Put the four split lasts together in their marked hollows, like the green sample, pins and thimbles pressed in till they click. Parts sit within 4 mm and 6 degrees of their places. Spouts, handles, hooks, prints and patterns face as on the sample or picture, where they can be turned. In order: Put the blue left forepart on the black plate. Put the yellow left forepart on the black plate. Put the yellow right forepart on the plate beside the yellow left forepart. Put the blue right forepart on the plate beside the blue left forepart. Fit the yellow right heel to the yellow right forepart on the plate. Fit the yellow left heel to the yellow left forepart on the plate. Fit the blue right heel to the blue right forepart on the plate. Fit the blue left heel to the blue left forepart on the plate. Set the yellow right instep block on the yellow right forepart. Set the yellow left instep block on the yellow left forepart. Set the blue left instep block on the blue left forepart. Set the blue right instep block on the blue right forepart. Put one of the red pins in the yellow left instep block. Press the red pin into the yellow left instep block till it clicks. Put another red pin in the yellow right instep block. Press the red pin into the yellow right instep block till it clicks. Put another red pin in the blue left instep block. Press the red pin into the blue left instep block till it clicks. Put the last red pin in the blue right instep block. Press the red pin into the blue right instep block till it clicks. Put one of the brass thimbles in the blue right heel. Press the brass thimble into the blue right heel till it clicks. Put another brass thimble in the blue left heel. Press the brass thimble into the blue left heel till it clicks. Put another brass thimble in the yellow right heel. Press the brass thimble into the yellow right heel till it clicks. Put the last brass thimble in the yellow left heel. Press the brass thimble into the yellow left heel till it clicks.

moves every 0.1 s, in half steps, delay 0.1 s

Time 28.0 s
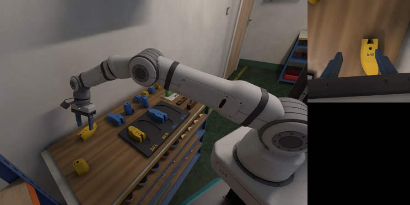C536 R399623377483596478409493540065e492546355

R473522504504514501500
R489518503502508501500
R496508501
hold
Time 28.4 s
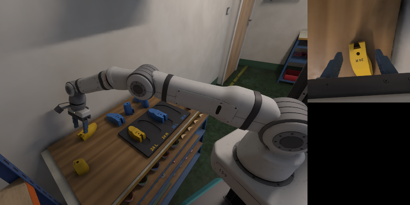C536 R394628377481596481413492549065e490553354

hold
hold
R501510498
R501522498
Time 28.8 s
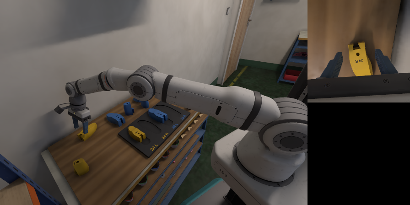C536 R394629377480596481413492549065e490553354

R501536498
R500542500
R500534500
R500522500
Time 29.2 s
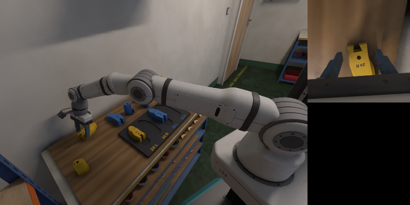C536 R394637377481596481413492549065e489558355

R500508500
hold
hold
R502500501500500500464
hold
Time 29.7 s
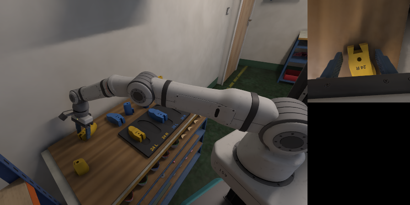C536 R394638377480596481413492549065e489559355

R500500500
hold
hold
hold
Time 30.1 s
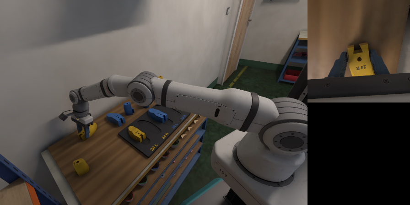C536 R394638377480596481413492549044e489559355

R500498500
R500488500
R504476499500498500500
R523462501500490500500
R545452504502482501500
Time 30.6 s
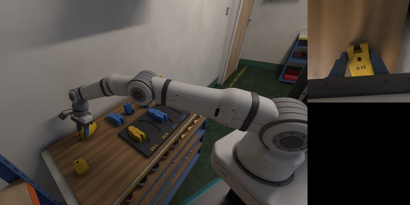C536 R395635377481596481413492548044e490553355

R576454506500472500500
R601460506500462500500
R616468506500456500500
R621474508501454498500
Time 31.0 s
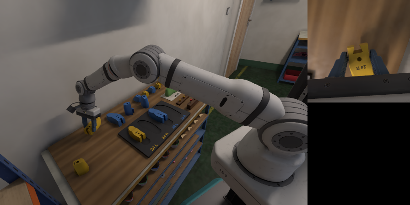C536 R412626378485596477404491527044e499529356

R624480507501452498500
R623486509501452498500
R626490507501452498500
R626492507499452497500
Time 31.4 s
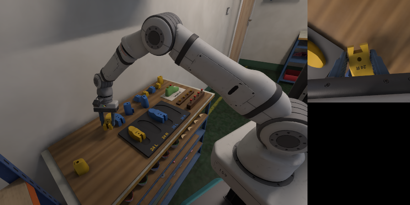C536 R439623380493596474401491492044e511513358

R625494509501452498500
R625498511501452498500
R621504510501454498500
R615508510501456498500
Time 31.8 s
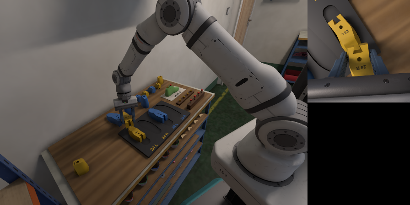C536 R466622382503596473409491459044e521503359

R601514507500460500500
R584518506500466500500
R565522506501474498500
R546522507501482498500
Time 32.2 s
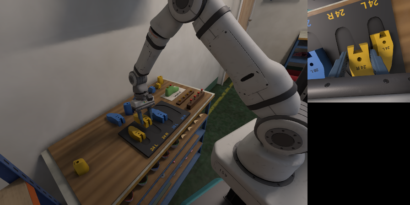C536 R486626384510596475424491436044e527499361

R527520502501490498500
R512516502500496500500
R504510499500498500500
hold
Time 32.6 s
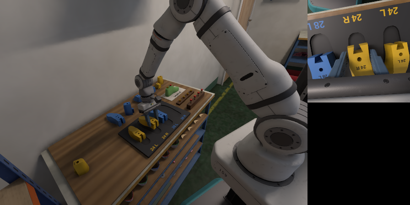C536 R491630384513596475428492431044e527500363

hold
hold
R492506506
R486512510
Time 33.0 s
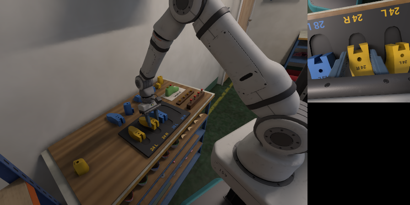C536 R491630385513596476429492431044e526501363

R487518508
R491520508
R497518503
R497512501
